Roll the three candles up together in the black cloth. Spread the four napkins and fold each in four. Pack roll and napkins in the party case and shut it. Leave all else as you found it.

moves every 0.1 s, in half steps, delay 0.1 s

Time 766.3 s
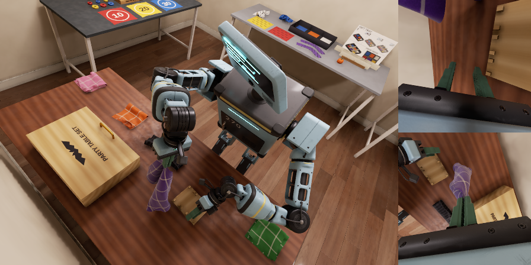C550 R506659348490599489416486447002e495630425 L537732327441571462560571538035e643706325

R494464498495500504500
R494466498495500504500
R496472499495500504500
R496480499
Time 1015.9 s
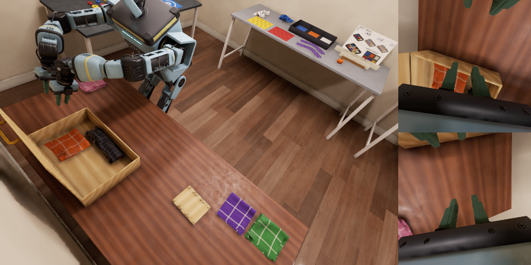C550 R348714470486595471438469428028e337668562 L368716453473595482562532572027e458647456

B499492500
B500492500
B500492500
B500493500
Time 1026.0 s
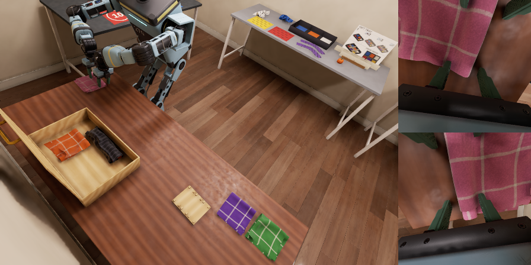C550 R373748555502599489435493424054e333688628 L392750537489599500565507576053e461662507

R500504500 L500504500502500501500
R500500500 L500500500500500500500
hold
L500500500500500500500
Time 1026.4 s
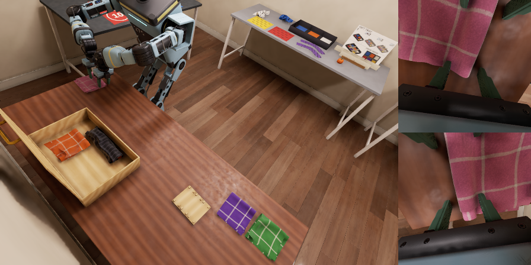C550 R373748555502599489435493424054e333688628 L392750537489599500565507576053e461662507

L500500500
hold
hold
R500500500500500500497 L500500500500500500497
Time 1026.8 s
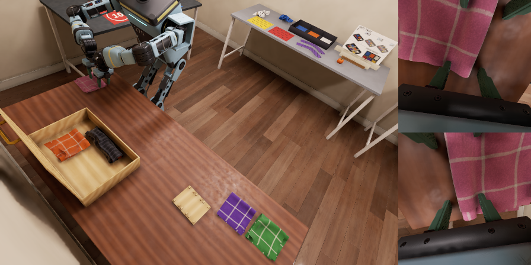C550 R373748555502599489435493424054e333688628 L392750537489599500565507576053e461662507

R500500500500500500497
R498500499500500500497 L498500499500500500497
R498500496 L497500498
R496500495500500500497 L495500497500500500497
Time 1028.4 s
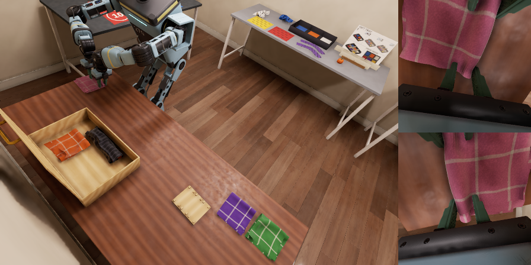C550 R371749553502599489436493424031e333688627 L389750535489599500565507576029e460663508

R495504497 L498500496
R496504495500500500497 L498502496500500500497
R496504495
R497502498500500500497 L497500498500500500497
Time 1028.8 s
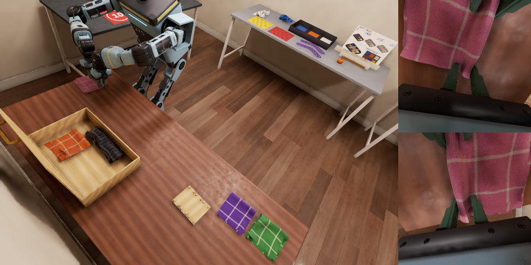C550 R371749552502599489436493424026e333687626 L389750534489599500565507576024e460663508

R495502497 L495500497
R495502497500500500497 L496502495500500500497
L498502496
R497504498500500500497 L498500496500498500497
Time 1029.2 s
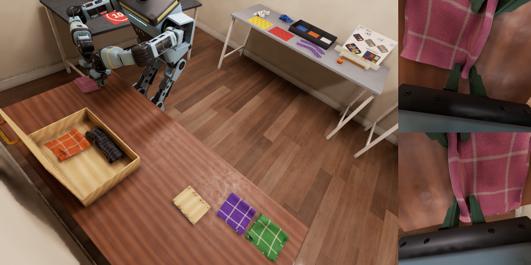C550 R370749551502599489436493424020e334687626 L388750534489599500565507576018e460663508

hold
R498504499500500500497 L498500499500500500497
hold
R500504500500500500497 L500500500500500500497
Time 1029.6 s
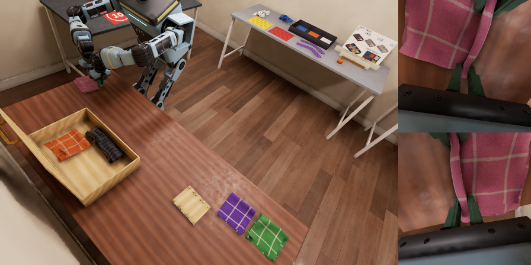C550 R370749551502599489436492424016e334687626 L388750533489599500564507576013e460663508

R500504500500500500492 L500500500500500500493
R500504500501500498493 L500500500500500500494
R500504500503500499494 L498500499500500500494
R500504500502500501494 L498500499500500500494
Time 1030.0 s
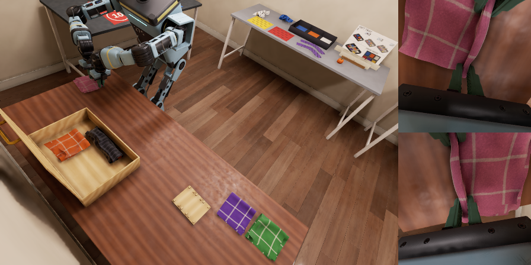C550 R370749551502599489436493424011e334687626 L388750533489599500564507576010e460663508

R500504500500500500495 L500502500500500500495
R500504500500500500495
R500504500500500500495
hold
hold
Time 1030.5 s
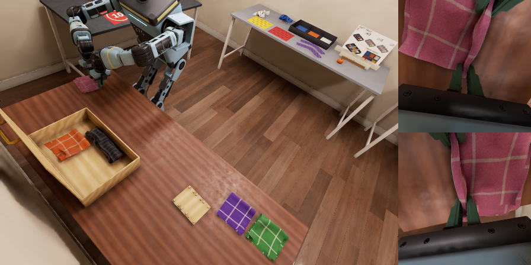C550 R370749551502599489435493424009e334687626 L388750533489599500564507576011e460663508

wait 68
R498500499 L498496499
R497496498 L498492499
R497490498497500501500 L498488496499500502500
R495482497496500502500 L498482496
R495474494496500502500 L496476495498500503500
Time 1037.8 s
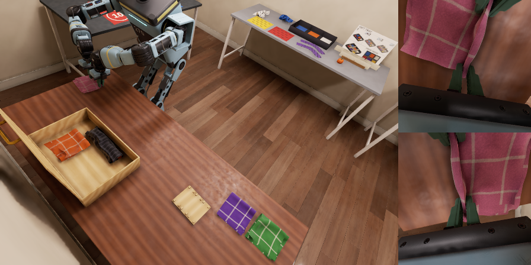C550 R369747551501599488435492424008e333686626 L388748533488599500564508576011e460662507

R493472493496500502500 L495474494496500502500
R491472492495500504500 L494474491496500502500
R490472490495500504500 L493474493495500504500
R491472489498500503500 L492474490495500504500
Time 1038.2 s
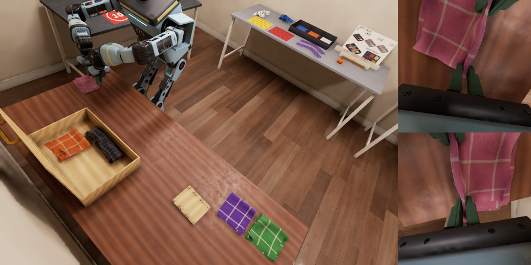C550 R367741549499599485436488424008e332684626 L386743531486599497564511576011e461658507

R489472488498500503500 L492472490495500504500
R490472486495500504500 L491472489e502478501
R491474489495500504500 L491472489496500502500
R491474489495500504500 L490474490495500504500
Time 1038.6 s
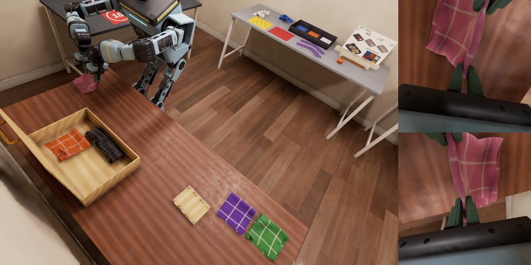C550 R365735546497598482436484425008e332681625 L385736529484598494564515576011e461654507

R491474489495500504500 L491474492497500505500
R491474489 L494476491498500503500
R491480492498500503500 L496480492496500502500
R495486494 L495486494
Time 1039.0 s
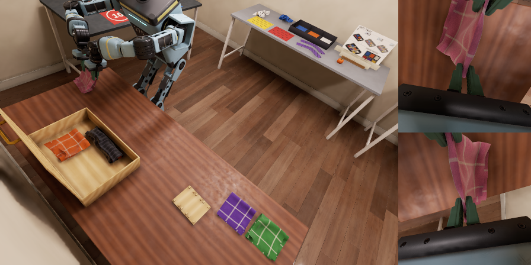C550 R364730544494598479436481425008e332679625 L383732527481598492563519575011e462652507

R498492496 L496492495499500502500
R499496497 L498496499
L500498500
hold
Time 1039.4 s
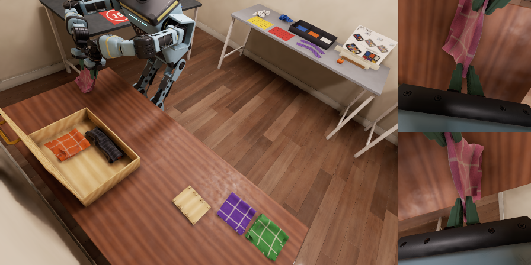C550 R363728543493598479437480425008e332678624 L382729527480598490563520575011e462651507

hold
R497496498497500501500 L497496498
R495490494 L495490494497500501500
R491482492499500502500 L492482490496500502500
R489474488498500503500 L489476488496500502500
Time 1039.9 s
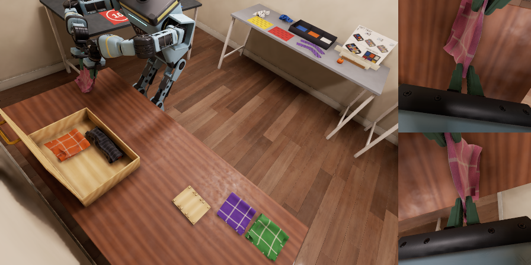C550 R362727543493597478437478426008e332677624 L382728526480597490563521575011e462651507

R485468483495500504500 L485468483495500504500
R483462479494500505500e498474492 L484462482495500504500e501478506
R481460478494500505500 L483460479495500504500e499478504
R481458478495500504500 L481460478494500505500e499480504
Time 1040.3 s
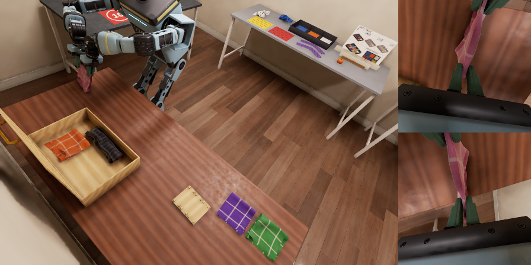C550 R359719539490596474438474427008e332672622 L378721522477596486563525574011e462646508

R481458478495500504500 L480458479494500505500e499480504
R483460479494498505500 L482460480495500504500e498482506
R484460482494500505500 L484458482495500504500
R484456482495500504500 L485458483495500504500
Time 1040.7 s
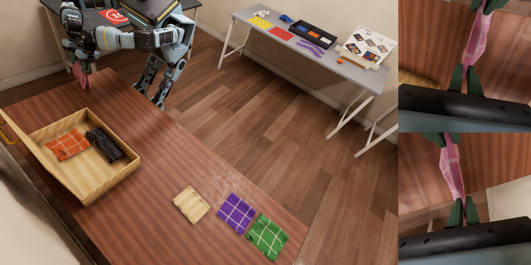C550 R355711534487595471439469427008e332668621 L375713518474595483562530573011e462643509

R485456483495500504500 L485456483495500504500
R485456483495500504500 L485456483495500504500
R485456483495500504500 L485456483495500504500
R487458484497500505500 L487458484495500504500
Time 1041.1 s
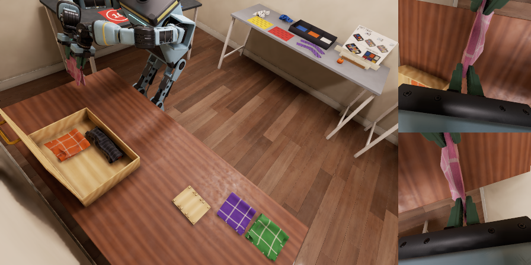C550 R352702531485593467440465429008e332664620 L371703514471594479561534572011e462640510

R487456484497500505500 L487458484495500504500e502476508
R487458484496500502500 L487458484497500505500
R487462487496500502500 L487462487498500503500
R489470488496500502500 L491470489496500502500
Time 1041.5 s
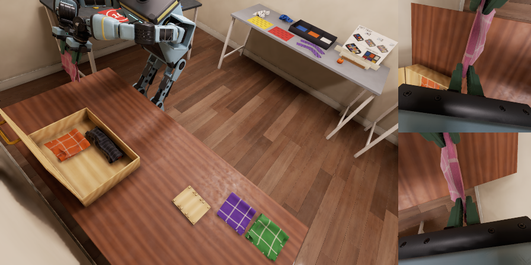C550 R349692527482592465441461429008e334659618 L369694510469592476560539570011e462636511

R492476490 L491478492
R495484494499500502500 L495484494499500502500
hold
hold
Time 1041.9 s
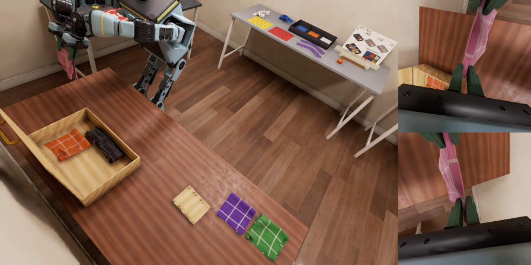C550 R347687525481591463441459430008e334657617 L367689509467591475559540570011e461634512

R500500500
hold
hold
hold
